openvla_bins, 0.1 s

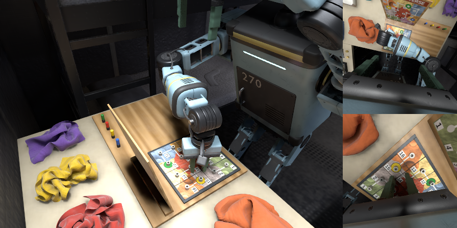R 88 177 717, -1 80 61, -99 6 -9, 28. L 61 -212 539, -1 79 61, -54 -51 66, 110. Base. Camera 637, 1 -79 -61

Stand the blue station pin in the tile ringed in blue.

117 117 140 128 128 129 65 128 128 128 128 128 128 255 128 128 128
